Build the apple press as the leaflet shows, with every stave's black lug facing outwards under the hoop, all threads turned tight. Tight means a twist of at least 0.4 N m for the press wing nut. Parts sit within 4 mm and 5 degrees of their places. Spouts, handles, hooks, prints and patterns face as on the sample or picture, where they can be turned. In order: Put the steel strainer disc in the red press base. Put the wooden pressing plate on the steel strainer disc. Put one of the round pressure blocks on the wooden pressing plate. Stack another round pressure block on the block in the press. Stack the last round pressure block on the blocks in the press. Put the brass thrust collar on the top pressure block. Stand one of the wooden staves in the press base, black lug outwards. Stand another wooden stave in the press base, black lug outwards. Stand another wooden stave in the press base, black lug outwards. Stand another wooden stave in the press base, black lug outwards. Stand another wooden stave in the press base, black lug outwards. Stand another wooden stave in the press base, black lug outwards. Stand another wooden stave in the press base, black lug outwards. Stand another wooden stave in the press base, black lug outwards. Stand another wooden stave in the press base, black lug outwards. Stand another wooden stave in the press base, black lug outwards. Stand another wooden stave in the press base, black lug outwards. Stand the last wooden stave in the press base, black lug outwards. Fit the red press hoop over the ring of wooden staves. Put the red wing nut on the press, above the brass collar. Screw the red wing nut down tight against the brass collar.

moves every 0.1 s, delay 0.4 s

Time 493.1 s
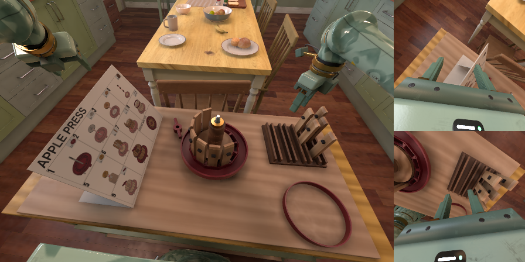C552 R586590349500600500587501549039e608547282 L409566363482582554595500531072e372534278 E507552

R523507511501518499500
R523509512500519500500
R521512511500517500500
R516515509501513499500
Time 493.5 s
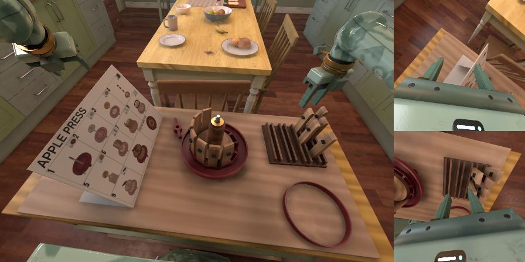C552 R596592354499600499596501527039e606546284 L408566363482582554595500531072e372534278 E507552

R511513506501509499500
R506508502
R501503501
R500501500
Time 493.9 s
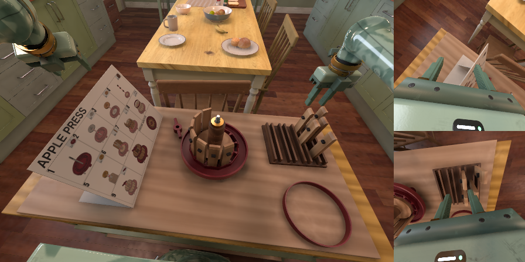C552 R606597359499600499600501498039e600546288 L408566363482582554595500531072e372534278 E507552

hold
hold
R500505499
R500512499
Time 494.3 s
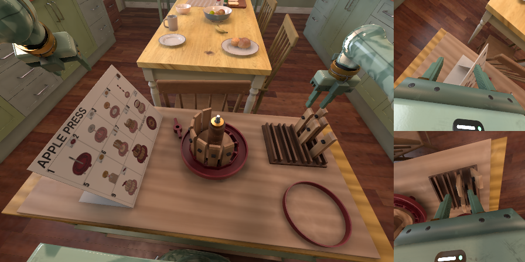C552 R608600361500600500600500492039e598546289 L408566363482582554595500531072e372534278 E507552

R500521500
R500526500
R500522500501499499500
R500515499
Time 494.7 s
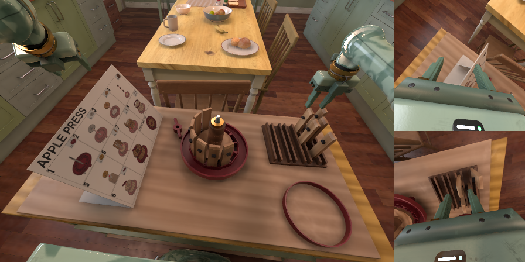C552 R608602361500600500600500492039e598547289 L409566363482582554595500531072e373534278 E507552

R501507499
hold
hold
R500499500500500500460
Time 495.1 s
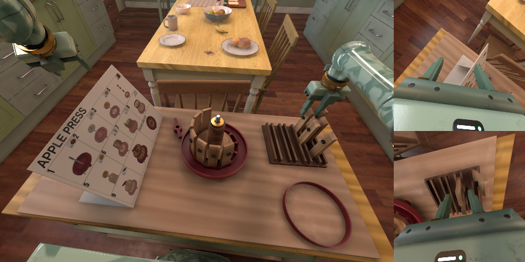C552 R608611361500600500600500493039e596550289 L409566363482582554595500531072e373534278 E507552

hold
hold
hold
R500498499
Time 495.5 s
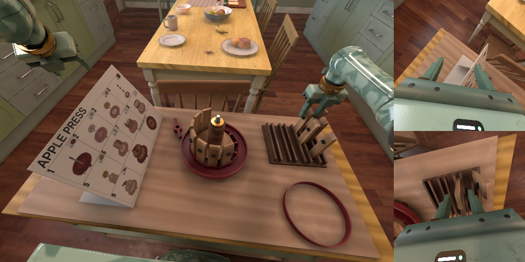C552 R609613361501600501600499493039e596551289 L408566363482582554595500531072e373534278 E507552

R500493500
R500485500
R500471499
R499459499
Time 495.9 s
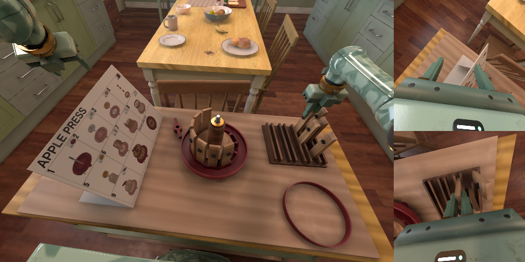C552 R609613361501600500600499493010e596551289 L408566363482582554595500531072e372534278 E507552

R498450499500498500500
R496448498500495500500
R492453497499490500500
R489463495499485500500
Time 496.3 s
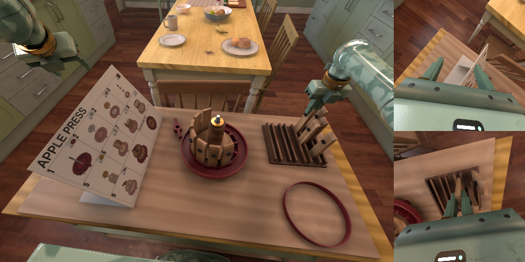C552 R609604361501600501600499493010e599547288 L408566363482582554595500531072e372534278 E507552

R486473495500482500500
R486479494500481501500
R486484494500480501500
R487486495500481500500
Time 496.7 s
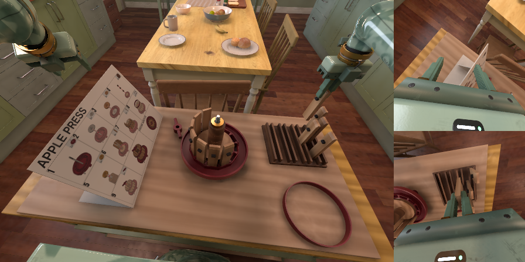C552 R606584360501600501600499504010e601540288 L408566363482582554595500531072e372534278 E507552

R488488495499481500500
R487489494499481500500
R486490494500481500500
R486491494500481500500
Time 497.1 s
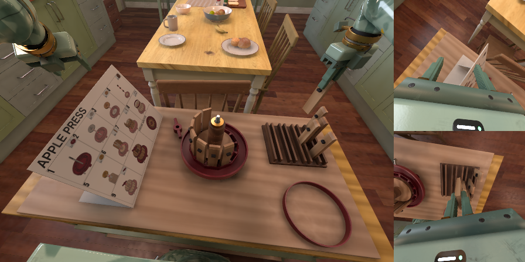C552 R601576358500600501596499528010e603539287 L408566363482582554595500531072e372534278 E507552

R485492494500481501500
R484492494500481501500
R484493494500481500500
R484494493500481500500
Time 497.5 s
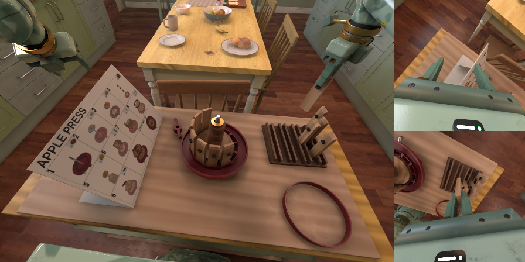C552 R595571356501600501582499557010e603538287 L408566363482582554595500531072e373534278 E507552

R483495493500481500500e502496499
R483495493500482500500e502493499
R483495493500481500500e501495499
R483496493500481501500
